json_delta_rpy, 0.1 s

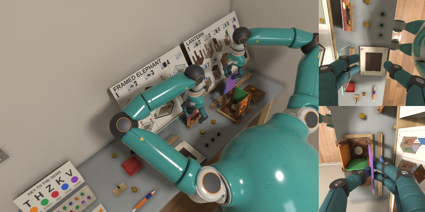R 422 -268 226, 8 -1 -100, 99 11 8, 0, tips 0 -7 144, 12 8 146, -12 8 146. L 342 49 236, 1 -1 -100, -100 -10 -1, 45, tips 0 31 145, 12 -31 146, -12 -31 147. Base. Camera -117 454 975, 60 -32 -73, -58 -81 -12

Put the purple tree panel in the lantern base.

{"right": {"position": {"x": 0.0, "y": 0.1, "z": -2.5}}}
